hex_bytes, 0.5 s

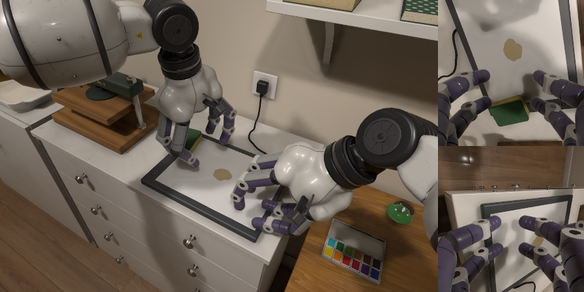R 93 526 397, -50 82 29, -70 -57 42, 32, tips 30 -30 235, 29 27 234, -29 27 234, -29 -28 234. L -40 488 567, 14 98 14, -72 20 -66, 80, tips 30 53 235, 29 -52 235, -29 -52 234, -29 53 234. Camera 585, 1 66 75, 100 -1 0

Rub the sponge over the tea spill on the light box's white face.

800801801800800800D388008137F580080080080080080080080080065E7C87EA7CE7CF59E75380086680080079A80080079A800800866800
